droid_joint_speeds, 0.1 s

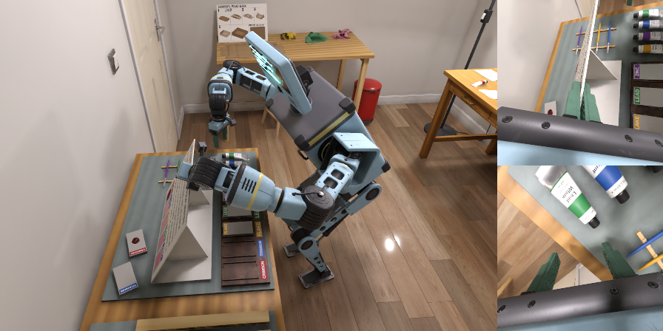R joints 144 57 -100 127 -79 88 -67, 427 -241 80, 0 0 -100, 71 71 0, 68. L joints 140 46 -83 75 -50 72 -84, 635 189 263, 17 -75 -64, -85 22 -48, 3. Torso joints 257. Base. Camera 703 1032 972, -24 -74 -63, -95 32 -1

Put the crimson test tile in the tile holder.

[0.00, 0.00, 0.00, 0.00, 0.00, 0.00, 0.00, 0.39, 0.21, -0.14, 0.09, -0.27, 0.03, 0.27, 0.09, 0.96, 0.000, 0.000, 0.000, 0.00]
